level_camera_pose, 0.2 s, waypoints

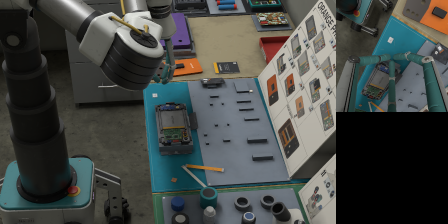R -20 886 1264, 2 100 0, 100 -2 7, 7, tips 0 -10 198, 9 5 197, -9 5 197. Base. Camera 958, 0 62 78, 100 0 0
R495721566502600500600498507007t500500500i500500500m500500500 B500500500

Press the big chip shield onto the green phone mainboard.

R490730572505600501600495507019t500494502i505503502m495503502
